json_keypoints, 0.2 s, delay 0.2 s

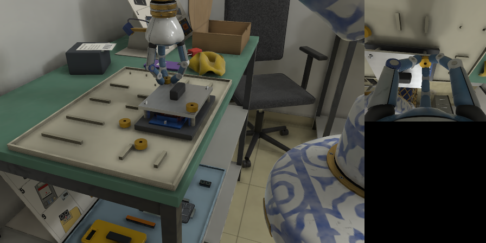R 426 -328 932, -1 -1 -100, -63 -77 1, 19, tips 0 -17 146, 15 8 146, -15 10 146. Base. Camera 326 355 1208, 8 -86 -51, -100 -9 -1
{"arm": {"points": [427.2, -327.0, 1051.6, 438.8, -312.6, 931.5, 414.1, -342.7, 931.8], "thumb": [0.0, -17.3, 145.6], "index": [15.4, 8.1, 145.8], "middle": [-14.7, 9.9, 145.8]}, "base": [0.0, 0.0, 0.000]}

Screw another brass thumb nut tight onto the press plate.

{"arm": {"points": [427.1, -326.7, 1052.7, 438.0, -326.0, 932.6, 413.9, -329.2, 932.9], "thumb": [0.0, 2.0, 135.7], "index": [-11.1, -4.4, 128.3], "middle": [8.3, -7.0, 128.7]}, "base": [0.2, 0.1, 0.000]}
